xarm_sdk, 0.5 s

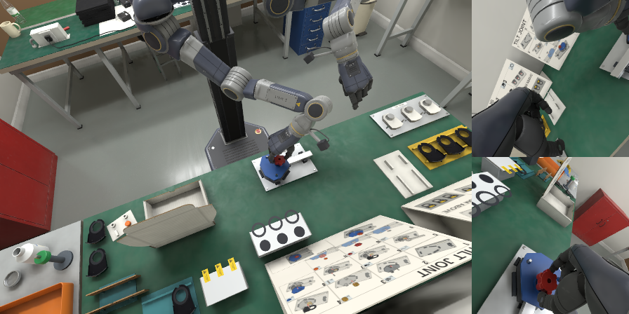R 519 31 76, -1 0 -100, -6 -100 0, 21, tips 16 22 124, 15 71 126, 7 44 66, -10 42 58, -22 41 53. L 470 310 208, 7 34 -94, -98 20 0, 32, tips 15 -15 124, 15 -79 125, 6 -44 74, -10 -40 66, -21 -39 60. Base. Camera 869 -184 778, -51 9 -85, 34 93 -11
right.set_servo_cartesian([518.5, 30.9, 76.1, 179.8, 0.3, -3.6])
right.set_gripper_position(184)
right.move_thumb(15.9, 21.6, 124.2)
right.move_index(14.9, 70.9, 125.5)
right.move_middle(6.6, 43.7, 66.2)
right.move_ring(-9.8, 41.6, 58.4)
right.move_little(-22.0, 40.8, 53.4)
left.set_servo_cartesian([469.6, 309.6, 207.7, 180.0, 20.1, -101.6])
left.set_gripper_position(280)
left.move_thumb(15.3, -14.8, 124.3)
left.move_index(15.3, -79.3, 125.3)
left.move_middle(6.0, -43.5, 74.2)
left.move_ring(-9.7, -40.4, 65.9)
left.move_little(-21.0, -38.9, 59.5)
base.move(0.0, 0.0, 0.0)

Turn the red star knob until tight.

right.set_servo_cartesian([519.5, 29.9, 76.0, 180.2, 0.1, 42.2])
right.set_gripper_position(272)
right.move_thumb(14.8, 15.7, 124.3)
right.move_index(14.8, 78.7, 125.6)
right.move_middle(6.6, 43.7, 72.6)
right.move_ring(-9.8, 41.6, 61.0)
right.move_little(-21.2, 39.3, 58.5)
left.set_servo_cartesian([469.4, 309.5, 207.8, 180.0, 20.1, -101.6])
left.set_gripper_position(278)
left.move_thumb(15.3, -14.7, 124.3)
left.move_index(15.4, -78.6, 125.4)
left.move_middle(6.0, -43.7, 73.6)
left.move_ring(-9.8, -40.4, 65.0)
left.move_little(-20.7, -38.8, 59.5)
